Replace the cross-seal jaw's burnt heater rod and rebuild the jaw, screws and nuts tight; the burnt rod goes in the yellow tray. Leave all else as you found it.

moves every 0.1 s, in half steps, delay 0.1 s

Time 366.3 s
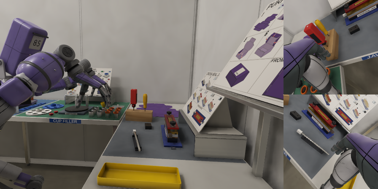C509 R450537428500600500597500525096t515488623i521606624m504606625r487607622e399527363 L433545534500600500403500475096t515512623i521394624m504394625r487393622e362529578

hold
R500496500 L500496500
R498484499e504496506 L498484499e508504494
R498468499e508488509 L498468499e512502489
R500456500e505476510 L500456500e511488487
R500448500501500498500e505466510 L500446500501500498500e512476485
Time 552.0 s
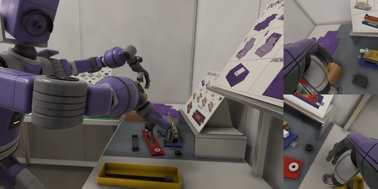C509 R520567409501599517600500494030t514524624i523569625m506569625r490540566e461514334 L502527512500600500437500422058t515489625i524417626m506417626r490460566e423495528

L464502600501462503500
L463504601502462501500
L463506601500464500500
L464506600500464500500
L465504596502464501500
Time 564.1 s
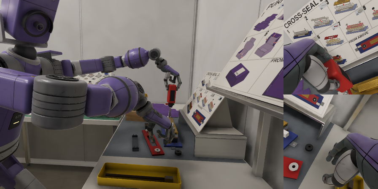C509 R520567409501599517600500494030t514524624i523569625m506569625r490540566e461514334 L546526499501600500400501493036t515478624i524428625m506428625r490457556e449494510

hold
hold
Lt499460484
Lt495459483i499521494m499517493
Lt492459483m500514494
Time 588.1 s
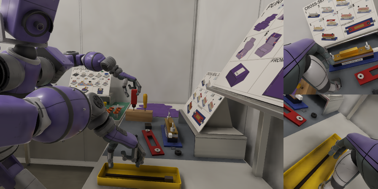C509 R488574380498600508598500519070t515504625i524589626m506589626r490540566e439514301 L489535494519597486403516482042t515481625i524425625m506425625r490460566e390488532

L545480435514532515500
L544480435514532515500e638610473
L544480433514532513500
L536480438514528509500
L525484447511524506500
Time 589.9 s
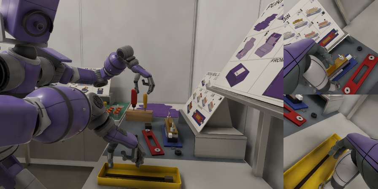C509 R488574380498600508598500519070t515504625i524589626m506589626r490540566e439514301 L503527470500600500403500523042t515481625i524425625m506425625r490460566e434516522

B504513500
B505517500
B506521500
L499500502 B507524500
B508528500
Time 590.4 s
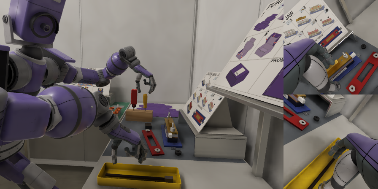C509 R491574387498600508598500519070t515504625i524589626m506589626r490540566e441514308 L506527476500600500403500523042t515481625i524425625m506425625r490460566e436516529

B509531500
B509533500
B510535501
B511537501
B511539500
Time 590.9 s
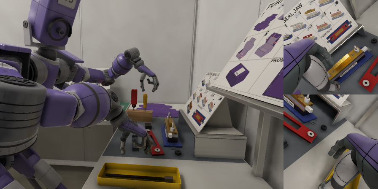C509 R496574403498600508598500519070t515504625i524589626m506589626r490540566e447514324 L511527493500600500403500523042t515481625i524425625m506425625r490460566e442516545

B511539500
B511540500
B512540500
B511539500
B511538500
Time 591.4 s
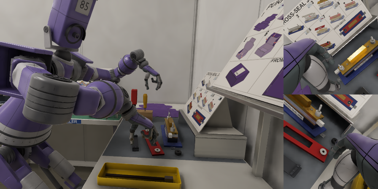C509 R504574423498600508598500520070t515504625i524589626m506589626r490540566e454514344 L518527513500600500403500523042t515481625i524425625m506425625r490460566e449516565

B511536500
B510534500
B509532501
B508530501
B507526500
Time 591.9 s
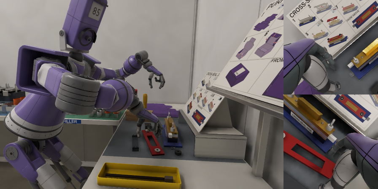C509 R510574442498600508598500520070t515504625i524589626m506589626r490540566e461514362 L525527531500600500403500523042t515481625i524425625m506425625r490460566e455516583

B506522500
B506518500
B505514500
B503510500
hold
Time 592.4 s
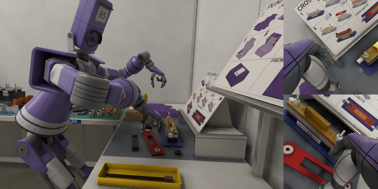C509 R514574453498600508598500520070t515504625i524589626m506589626r490540566e465514373 L529528542500600500403500523042t515481625i524425625m506425625r490460566e459516594

hold
hold
hold
hold
hold
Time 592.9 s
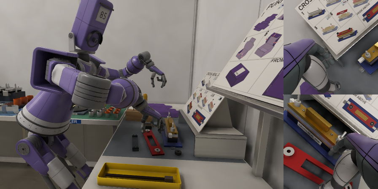C509 R515574453498600508598500520070t515504625i524589626m506589626r490540566e465514374 L529527543500600500403500523042t515481625i524425625m506425625r490460566e460516595

hold
hold
R501520504
R503538510501500498500
R503548510
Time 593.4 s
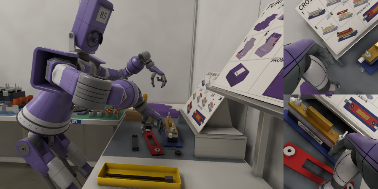C509 R515577454498600508598500520070t515504625i524589626m506589626r490540566e465515374 L529527543500600500403500523042t515481625i524425625m506425625r490460566e460516595

R502546505
R501542503
R499536502
R500522500
R500508500
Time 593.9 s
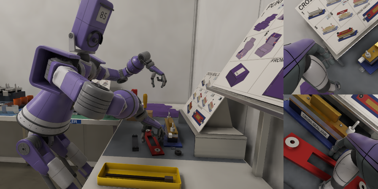C509 R515587455499600508598499520070t515504625i524589626m506589626r490540566e466522377 L529527543500600500403500523042t515481625i524425625m506425625r490460566e460516595

hold
Rt500501500i500498500m500497500
Rt500507500i500492500m500492500
Rt500511500i500489500m500488500
Rt500510500i500489500m500488500
Rt500510500i500495500m500494500
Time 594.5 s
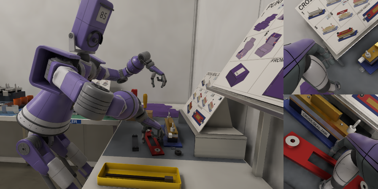C509 R515588455499600509598499520057t515510625i524582626m506582626r490540566e466523377 L529527543500600500403500523042t515481625i524425625m506425625r490460566e460516595

Rt500503500i500499500m500498499
Rt501512499i500496499m500495498r500500498
Rt501520497i499491499m500491497r500500497
R500498500t501521496m500490497
R500484500t501523496i499488498m500487497r500500497e503486499
R500466500500502500500t501522496r500500497e504476495
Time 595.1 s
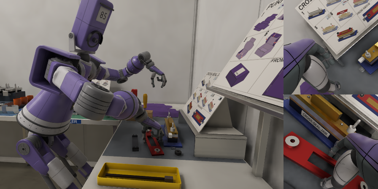C509 R515588455499600508598499520051t515513625i523579626m506579625r490540563e466523377 L529527543500600500403500523042t515481625i524425625m506425625r490460566e460516595

R502452501
R501446503500504500500r500500497
R503430503498506499500
R504418506496508501500
R511412512496510501500r500501498e526454517
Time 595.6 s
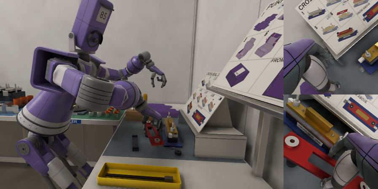C509 R516573456500600508599499516050t515513624i524578625m506578625r490540559e467516376 L529527543500600500403500523042t515481625i524425625m506425625r490460566e460516595

R518416521496512501500e533450526
R532428536496514501500
R548444550496514499500t502523496r500501499
R556472559496512501500
R562486566496510501500
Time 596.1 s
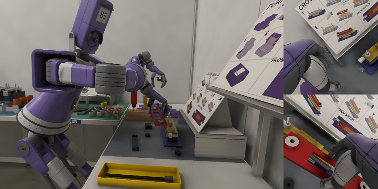C509 R522557462500600505600500506050t515513624i524578625m506578625r490542557e477506385 L529527543500600500403500523042t515481625i524425625m506425625r490460566e460516595

R563498568496510499500
R562502566496510499500e538496585
R557506562496510499500e531496583
R549508553496508499500e523500574
R533520534499506497500e513510549
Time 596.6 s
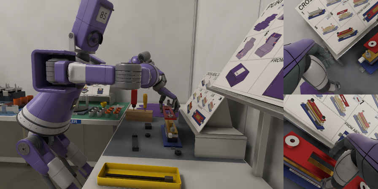C509 R540556480499600501600501496050t515513624i524578625m506578625r490542556e488505407 L529527543500600501403500523042t515481625i524425625m506425625r490460566e460516595

R516528516r500501499
R505520504
R502508501500500500500
hold
hold
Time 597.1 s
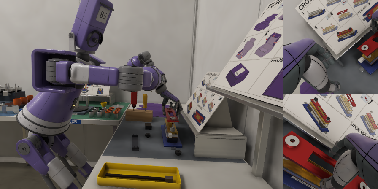C509 R543560484500600500600500494050t516513624i524578625m506578625r490543556e490508414 L529527543500600500403500523042t515481625i524425625m506425625r490460566e459516595

R501506498498500499500
R503512499496498499500
R503514499
R502510501
R500508500
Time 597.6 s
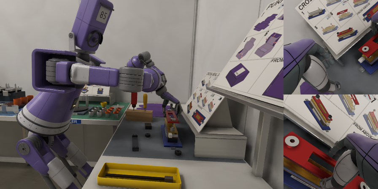C509 R544563483500600498600500495050t516513624i524578625m506578625r490543556e490509415 L529527543500600500403500523042t515481625i524425625m506425625r490460566e459516595

R499506502
R500506500
R498506499
hold
hold
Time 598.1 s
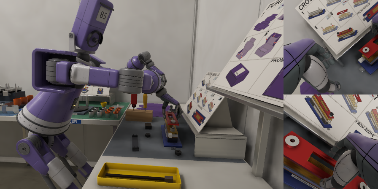C509 R543565483500600498600500495050t516513624i524578625m506578625r490543556e490510415 L529527543500600500403500523042t515481625i524425625m506425625r490460566e459516595

R500502500
R500504500
R500508500
R500508500
hold
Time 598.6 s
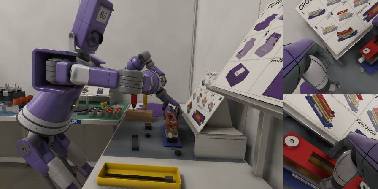C509 R544566483500600498600500495050t516513624i524578625m506578625r490543556e490511415 L529527543500600500403500523042t515481625i524425625m506425625r490460566e459516595

hold
hold
Le499490502
Le490472509
Le485460514
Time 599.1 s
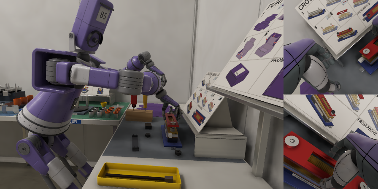C509 R544567483500600498600500495050t516513624i524578625m506578625r490543556e490511415 L529528543500600500403500523042t515481625i524425625m506425625r490460566e459515596

Le483456513
Le483460511
Le487462508
Le487470508
Le490470505
